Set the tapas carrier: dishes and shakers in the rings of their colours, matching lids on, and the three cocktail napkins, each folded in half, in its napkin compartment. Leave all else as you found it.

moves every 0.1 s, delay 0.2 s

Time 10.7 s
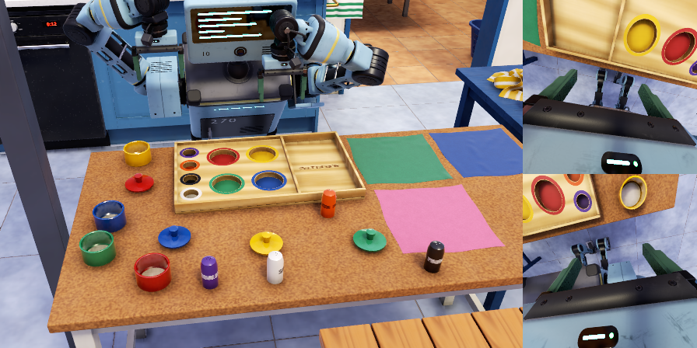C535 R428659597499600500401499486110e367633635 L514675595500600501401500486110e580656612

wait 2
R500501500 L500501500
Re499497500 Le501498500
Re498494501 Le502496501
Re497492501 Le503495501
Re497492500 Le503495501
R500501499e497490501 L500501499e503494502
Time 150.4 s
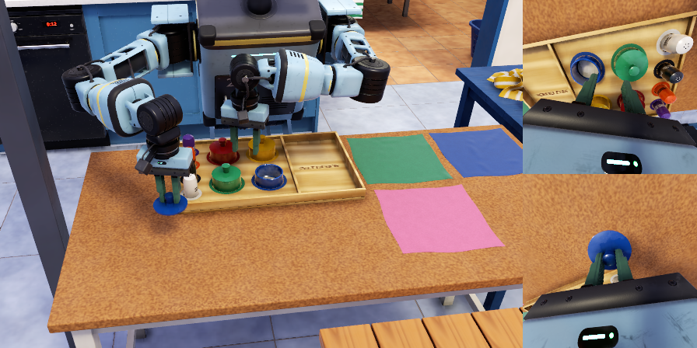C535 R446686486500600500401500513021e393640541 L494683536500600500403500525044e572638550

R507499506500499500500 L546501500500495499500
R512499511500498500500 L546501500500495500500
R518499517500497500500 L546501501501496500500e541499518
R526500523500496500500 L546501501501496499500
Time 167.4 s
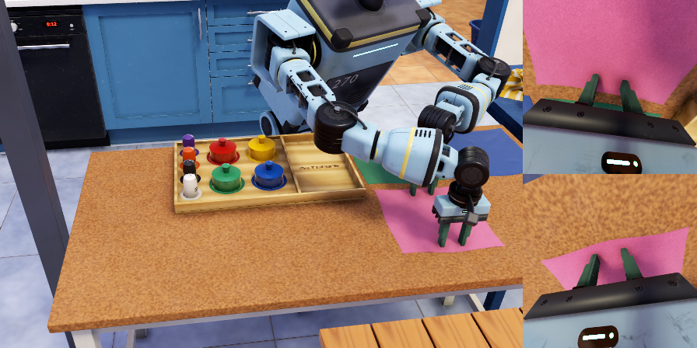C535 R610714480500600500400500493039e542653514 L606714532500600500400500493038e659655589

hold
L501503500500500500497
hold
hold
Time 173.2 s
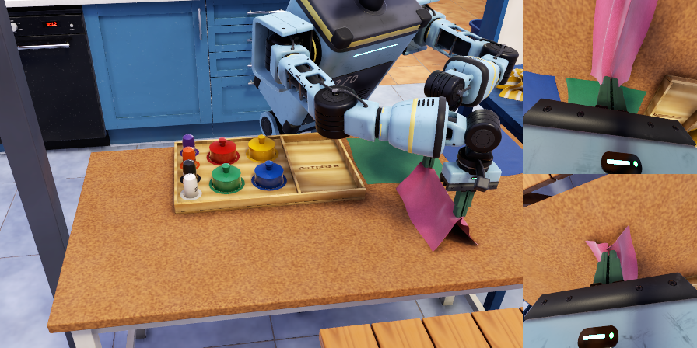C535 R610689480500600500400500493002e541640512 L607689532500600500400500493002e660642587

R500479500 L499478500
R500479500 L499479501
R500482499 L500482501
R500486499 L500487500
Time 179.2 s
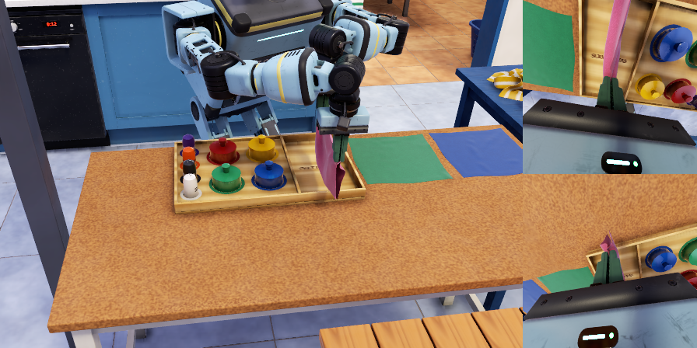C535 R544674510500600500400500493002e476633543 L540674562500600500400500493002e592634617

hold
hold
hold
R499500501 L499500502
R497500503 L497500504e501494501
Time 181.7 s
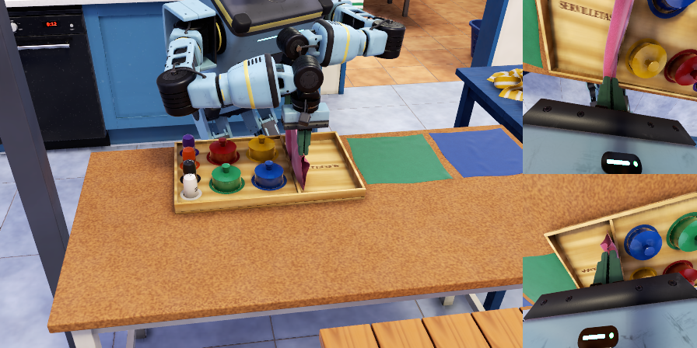C535 R525684533500600500401500489002e450641538 L519684584500600500401500490002e589637616

R500500499
hold
hold
hold
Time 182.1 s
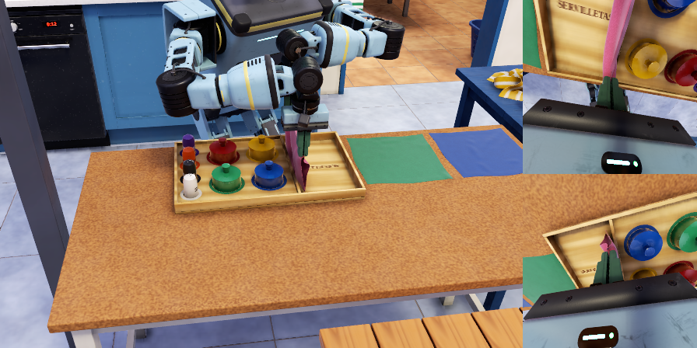C535 R525684533500600500401500489002e450641538 L519685584500600500401500490002e589637615

hold
hold
hold
R501500500 L501500500
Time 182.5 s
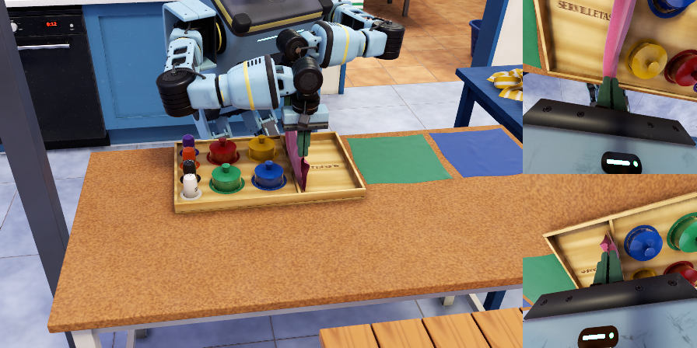C535 R525684533500600500401500489002e450641538 L519685584500600500401500490002e589637616

R502501500 L503501500
R505502501500500501500 L505502501500500501500
R507504501500500502500 L507504501500500502500
R510505501499499502500 L509505501499500503500
R512506501499499503500 L511506502499500503500
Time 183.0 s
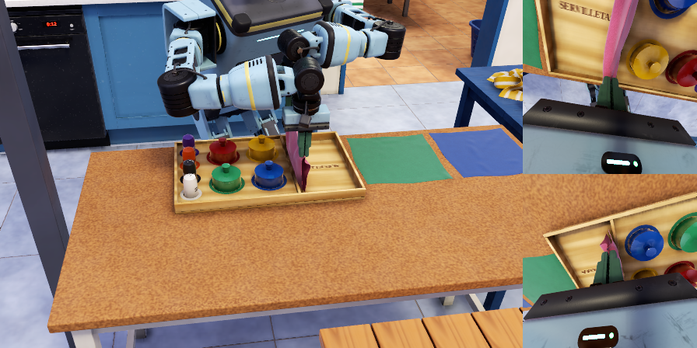C535 R526685533499600500401499489002e452642538 L521685584499600500401499490002e592638617

R512506502500500503500 L512506502500500503500
R512506502499500503500 L513506502500500503500
R512506502499500503500 L512506502500499503500
R512506501499500503500 L512507501500500503500
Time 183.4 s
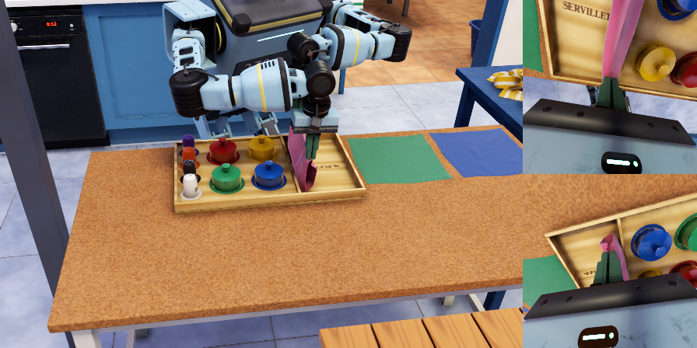C535 R532688533494600499401494489002e460642539 L526688585494600499401494489002e598641621

R512507501499500504500 L512507501500500503500
R512508501500500504500 L511508502500500504500
R511508502500500503500 L511508502500500504500
R510509502499500503500 L511509502500500504500
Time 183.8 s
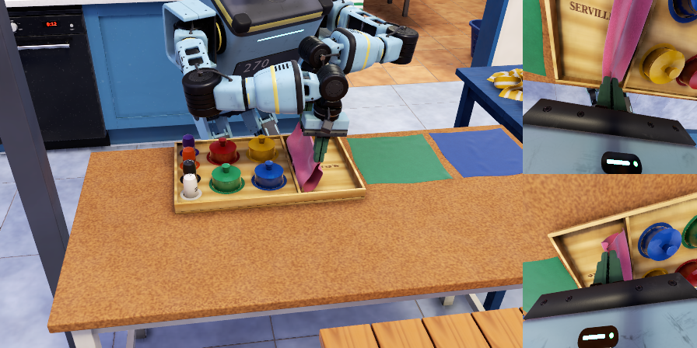C535 R537691534488599499401488489002e468643540 L532691585489599499401489489002e604645625

R510509501499500503500 L510509501499500503500
R511509501499500504500 L511509501499500503500
R511509501499500504500 L510509501500500503500
R510510501499500503500 L510510501500500504500
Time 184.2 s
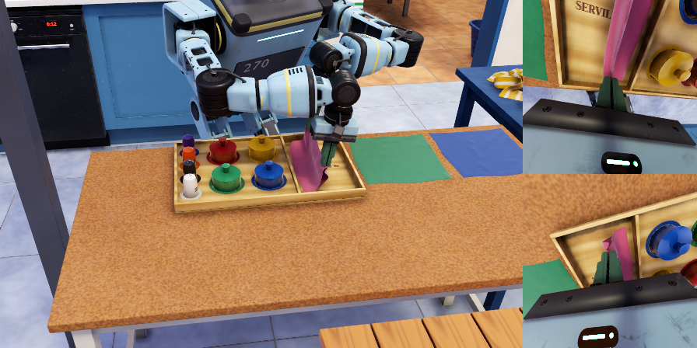C535 R542695535483599498402483489002e475644543 L536695586483599498402483490002e609649630

R509510501500500503500 L510510501500500504500
R509510501500500503500 L510510502500500503500
R510509502499500503500 L509510502499500503500
R510510501499500504500 L509510502499500504500
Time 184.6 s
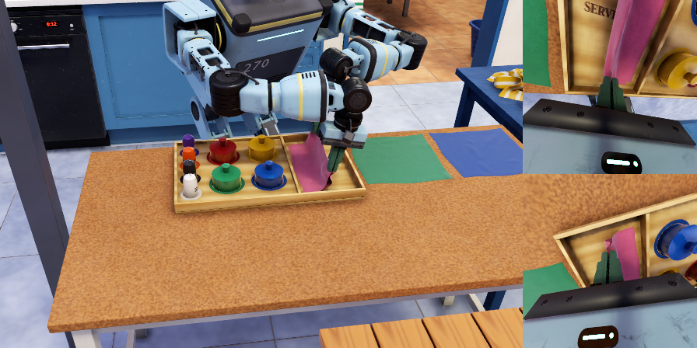C535 R545699535479598498403478489002e482645546 L540699586478598498403478489002e613653635

R509510501499500504500 L509510501500500504500
R509510501499500504500 L509511501500500504500
R508511501499500504500 L509511501499500505500e508506513
R508511501499500504500 L509510501499500504500
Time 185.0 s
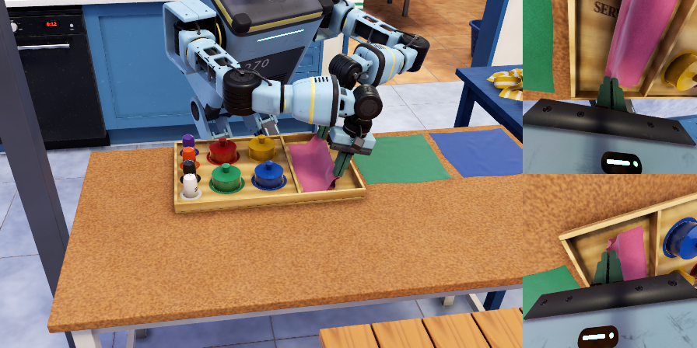C535 R550703536473596497404473489002e490647550 L544704587473596497404473490002e617657640

R507508501499500504500 L507508501500500503500
R506506501 L505507500500500503500
R504504500500500501500 L503504500
R502503500500500501500 L502503501500500501500
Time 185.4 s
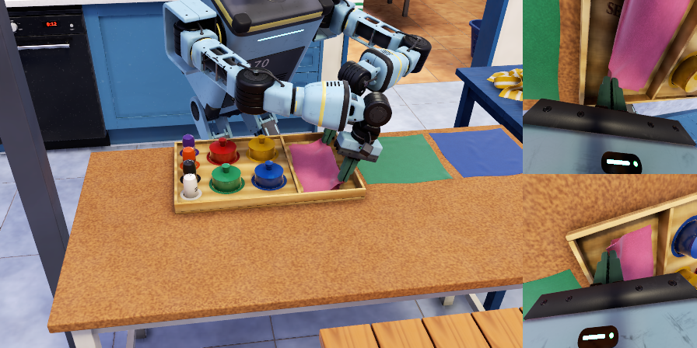C535 R553707536467594496406467490002e497648554 L548708587468595497406467490002e619659645

hold
hold
hold
R500500499500500500522 L500500500500500500522
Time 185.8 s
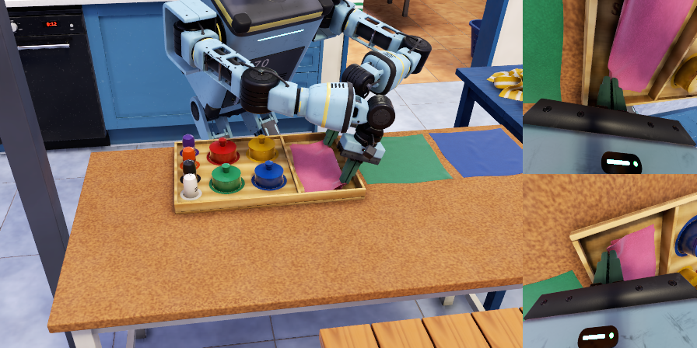C535 R554709536466594496407466490002e498649555 L548709587466594496407466490002e620660646

hold
hold
hold
hold
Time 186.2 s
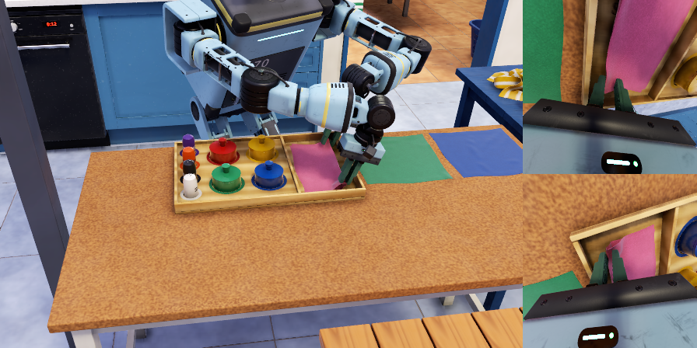C535 R554709536466594496407466490024e498648556 L548709587466594496407466490024e620660646

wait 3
R501498500 L501498500
R501496500 L502496500
R502492501500500499500 L503492500500500499500
R503489501501500498503 L503488501500500497503
